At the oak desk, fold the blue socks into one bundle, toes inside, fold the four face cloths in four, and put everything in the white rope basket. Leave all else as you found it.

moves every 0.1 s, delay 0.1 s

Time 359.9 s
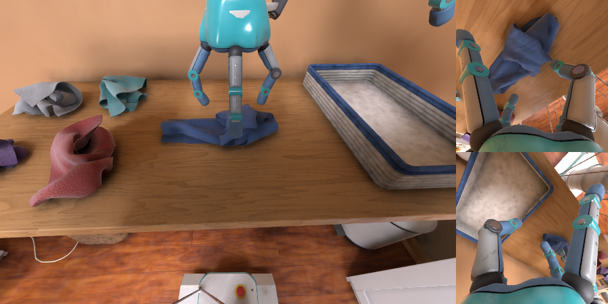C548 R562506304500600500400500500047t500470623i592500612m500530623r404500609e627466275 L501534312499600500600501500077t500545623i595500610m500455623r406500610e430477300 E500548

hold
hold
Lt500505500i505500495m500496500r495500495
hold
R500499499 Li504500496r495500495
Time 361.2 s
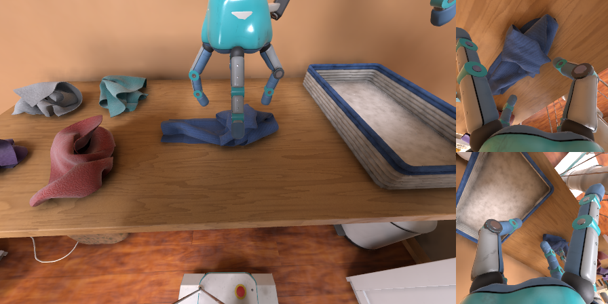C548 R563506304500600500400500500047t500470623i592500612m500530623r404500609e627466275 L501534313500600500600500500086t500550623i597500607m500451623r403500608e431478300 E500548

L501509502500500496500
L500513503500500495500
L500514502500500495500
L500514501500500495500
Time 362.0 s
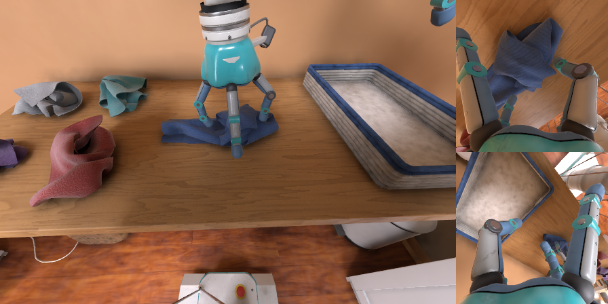C548 R563506304500600500400500500047t500470623i592500612m500530623r404500609e627466275 L502545314511599500599489500086t500550623i597500607m500451623r403500608e426485298 E500548

L501510499
L500506499500500499500
hold
hold
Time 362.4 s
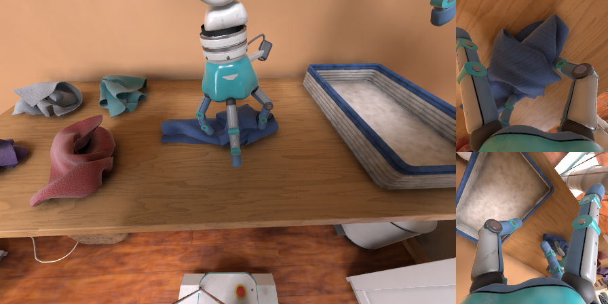C548 R563506304500600500400500500047t500470623i592500612m500530623r404500609e627466275 L502550314512599500599488500086t500550623i597500607m500451623r403500608e426488298 E500548

hold
Lt500479500m500517500
Lt500483505m500508504
Lt500480503m500513502
Lt500479500m500513501
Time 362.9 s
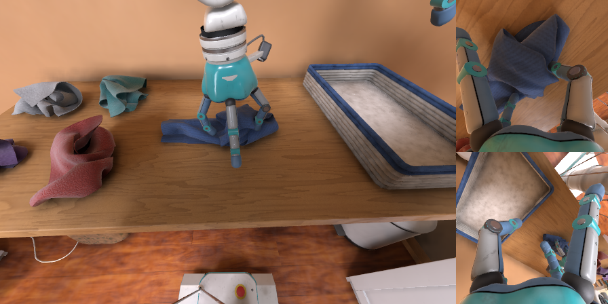C548 R562506304500600500400500500047t500470623i592500612m500530623r404500609e627466275 L502550314512599500599488500064t500536624i597500607m500459624r403500608e426488297 E500548

Lt500474495m500517498
Lt500474493m500516498
Lt500479492m500516497
Lt500488495m500515497
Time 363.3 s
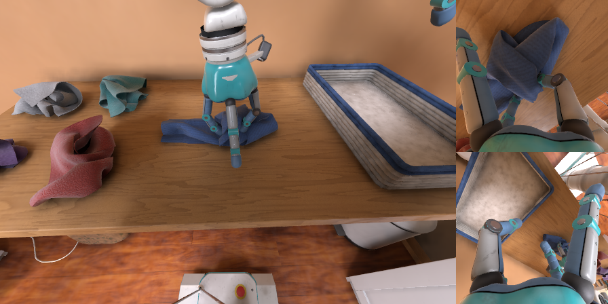C548 R562506304500600500400500500047t500470623i592500612m500530623r404500609e627466275 L502550314512599500599488500018t500507621i597500607m500476624r403500608e426488298 E500548

Lm500514496
Lm500514496
Lm500515495
Lm500515494
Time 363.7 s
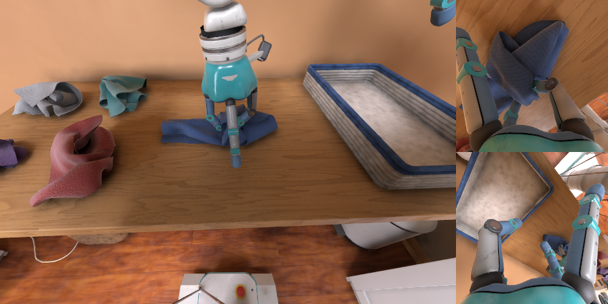C548 R563506304500600500400500500047t500470623i592500612m500530623r404500609e627466275 L502550314512599500599488500002t500500619i598500607m500485623r403500608e426488298 E500548

Lm500516493
hold
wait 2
L500496499500499501500
L501492499
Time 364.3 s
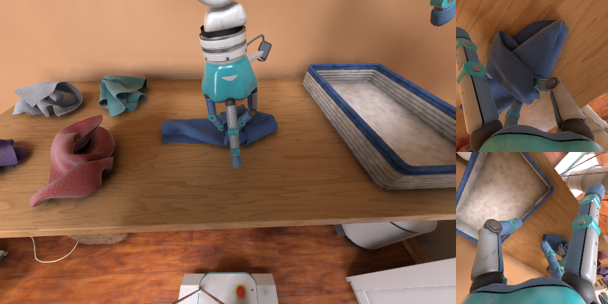C548 R563506304500600500400500500047t500470623i592500612m500530623r404500609e627466275 L502550314512599500599488500002t500502620i598500607m500488624r403500607e426488298 E500548

L502489499500498502500
L502486498500498502500
L502483498500497503500
L503482498500497503500
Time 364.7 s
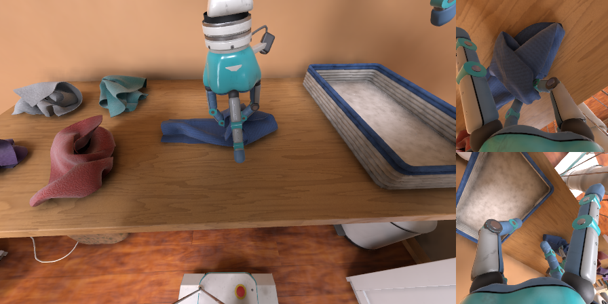C548 R563506304500600500400500500047t500470623i592500612m500530623r404500609e627466275 L502546314510600500599490502002t500502620i598500607m500488624r402500607e427486298 E500548

L505482498500496503500
L505483497500494503500
L506483497499493502500
L508483496499493502500
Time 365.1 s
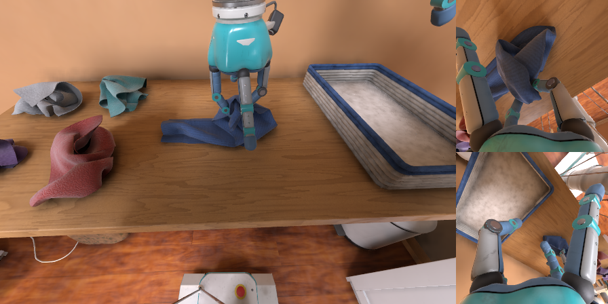C548 R563506304500600500400500500047t500470623i592500612m500530623r404500609e627466275 L504539313505600501599495509001t500502620i598500607m500488624r402500607e431481300 E500548

L509483496500494502500
L510484496500494502500
L509486496500494502500
L509487496500495502500
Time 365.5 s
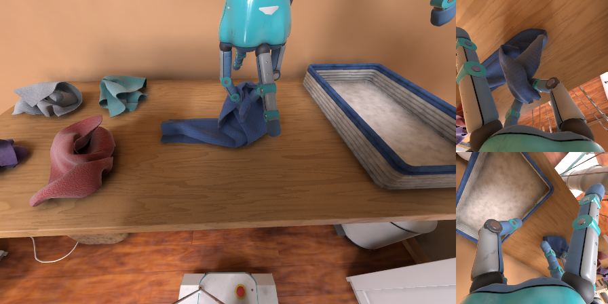C548 R562506304500600500400500500047t500470623i592500612m500530623r404500609e627466275 L508532312503600500598497519001t500502620i598500607m500488624r402500607e435478300 E500548

L507490497500496502500
L506493498500497501500
L503496498
hold
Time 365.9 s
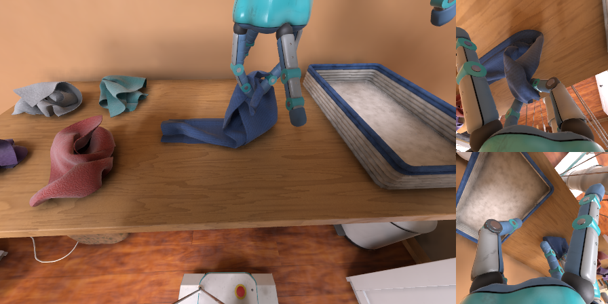C548 R562506304500600500400500500047t500470623i592500612m500530623r404500609e627466275 L511528311500600500597500526001t500502620i598500607m500488624r402500607e440475300 E500548

hold
hold
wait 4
L501498500499498500500
L502498500497495499500
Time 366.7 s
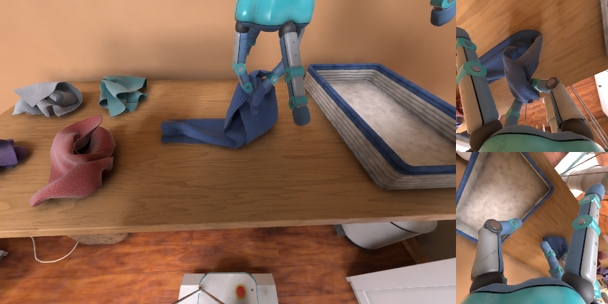C548 R563506304500600500400500500047t500470623i592500612m500530623r404500609e627466275 L511528311500600500597500526001t500502620i598500607m500488624r402500607e440475300 E500548

L504497500496493498500
L505496499496492497500e502506499
L505495500495490497500e500508498
L505495501494488497500e502504499
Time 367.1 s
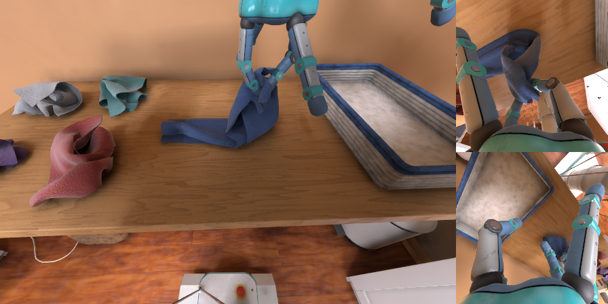C548 R563505304500600500400500500047t500470623i592500612m500530623r404500609e627465275 L513527311505600493592498539001t500502620i598500607m500488624r402500607e441477300 E500548

L505494501494488496500e499504499
L505494500494488496500e499505499
L504495500493488496500e500504500
L504495501493489496500e498503500
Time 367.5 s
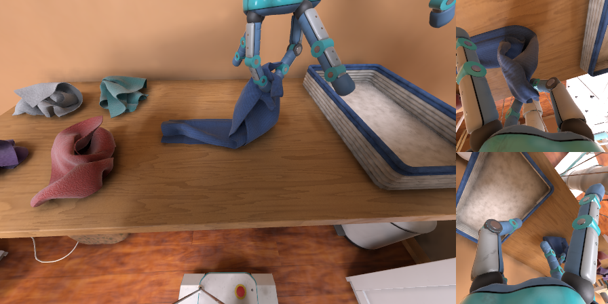C548 R562506304500600500400500500047t500470623i592500612m500530623r404500609e627466275 L516525311512598485583498555001t500502620i598500607m500488624r402500607e440479299 E500548

L503494501494489496500e497504500
L502494501494488496500e496504500
L500495501494488496500e493507499
L499495502494489495500
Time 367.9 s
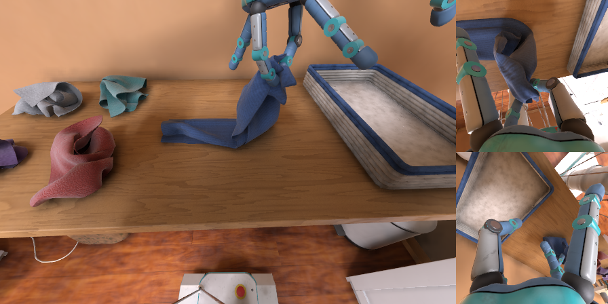C548 R562506304500600500400500500047t500470623i592500612m500530623r404500609e627466275 L517523312520596479574499567001t500503620i598500607m500488624r402500607e439480299 E500548

L499495502494490493500
L499495501494491491500
L499494502495491491500
L499494502495491491500
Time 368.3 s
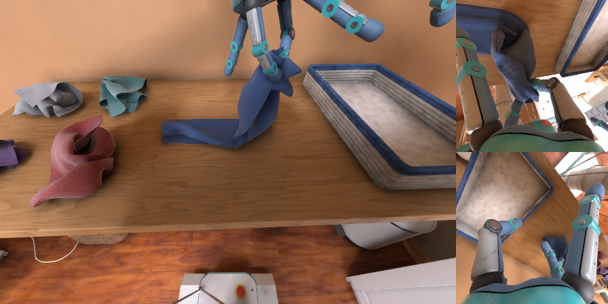C548 R562506304500600500400500500047t500470623i592500612m500530623r404500609e627466275 L517522313534591475563498578001t500503620i598500607m500488624r402500607e434484299 E500548

L499494503494491491500
L498494503494490492500
L498495503494490492500
L498495503495491491500
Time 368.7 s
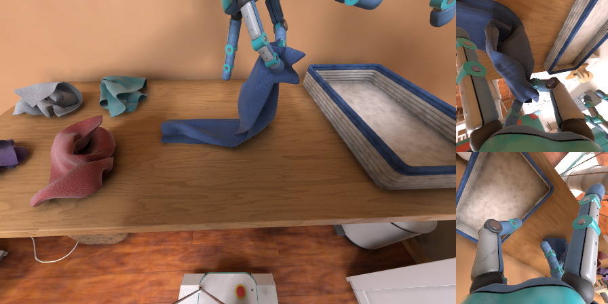C548 R563506304500600500400500500047t500470623i592500612m500530623r404500609e627466275 L517520314549583474550498586001t500503620i598500607m500488624r402500607e428489297 E500548

L499495502495491491500
L498496502494491491500
L498497502495491491500
L498498502496491490500
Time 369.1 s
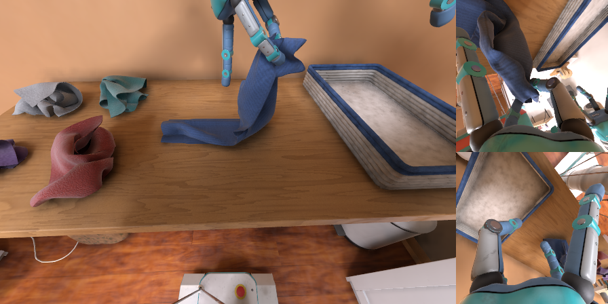C548 R563506304500600500400500500047t500470623i592500612m500530623r404500609e627466275 L516518316563573475538499593001t500503621i598500607m500489624r402500607e422495295 E500548

L497498501497492489500
L495498501497493488500
L494498501498493488500
L494498501498493488500
